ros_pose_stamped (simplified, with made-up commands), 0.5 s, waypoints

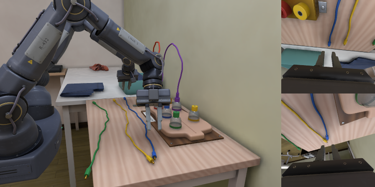R 496 -261 89, -12 -53 -84, 96 -29 4, 23. L 519 292 84, 2 55 -83, -100 0 -3, 23. Base. Camera 291 -810 363, 27 93 -27, 96 -27 1
right_pose: {position: {x: 0.4963, y: -0.2609, z: 0.0888}, orientation: {x: 0.772, y: 0.568, z: -0.217, w: 0.185}}
right_gripper: {position: 0.0227}
left_pose: {position: {x: 0.5193, y: 0.2920, z: 0.0839}, orientation: {x: -0.681, y: 0.673, z: 0.195, w: 0.212}}
left_gripper: {position: 0.0232}
base: {forward: 0.0000, left: 0.0000, turn_left: 0.000}

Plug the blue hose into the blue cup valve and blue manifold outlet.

right_pose: {position: {x: 0.4907, y: -0.2738, z: 0.0577}, orientation: {x: 0.729, y: 0.568, z: -0.301, w: 0.236}}
left_pose: {position: {x: 0.5152, y: 0.2958, z: 0.0575}, orientation: {x: -0.648, y: 0.660, z: 0.265, w: 0.273}}
base: {forward: 0.0001, left: 0.0000, turn_left: 0.000}
